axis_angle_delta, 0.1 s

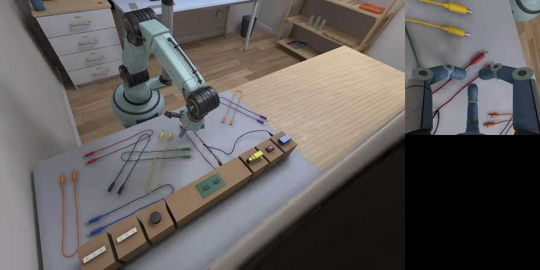R 435 60 47, -43 1 -90, -44 87 22, 24, tips 0 -20 133, 17 10 133, -17 10 132. Base. Camera 885 -189 636, -50 38 -78, 54 84 6

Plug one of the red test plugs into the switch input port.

position: -1.5 0.1 -2.2; rotation: 0.02 -1.00 0.00 4.5; gripper: 2.4; index: 0.0 0.0 0.0; middle: 0.0 0.0 0.0
base: 0.0 0.0 0.0
